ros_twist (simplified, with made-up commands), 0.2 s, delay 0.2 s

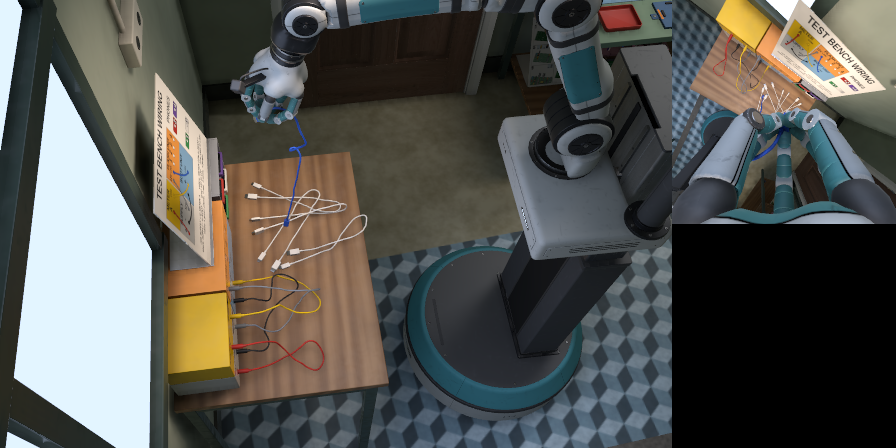R 682 -20 1400, 34 1 -94, -27 -96 -11, 8, tips 0 -10 146, 10 -3 146, 9 10 146, -7 9 145, -14 -6 146. Base. Camera 628 781 2360, -5 -49 -87, -99 11 0

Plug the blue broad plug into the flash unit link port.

twist: {linear: {x: 0.000, y: 0.000, z: 0.000}, angular: {x: 0.00, y: 0.00, z: 0.00}}
gripper: {position: 0.000}
thumb: {thumb_x: 0.000, thumb_y: 0.000, thumb_z: 0.000}
index: {index_x: 0.000, index_y: 0.000, index_z: 0.000}
middle: {middle_x: 0.000, middle_y: 0.000, middle_z: 0.000}
ring: {ring_x: 0.000, ring_y: 0.000, ring_z: 0.000}
little: {little_x: 0.000, little_y: 0.000, little_z: 0.000}
cmd_vel: {linear: {x: 0.000, y: 0.000}, angular: {z: 0.00}}
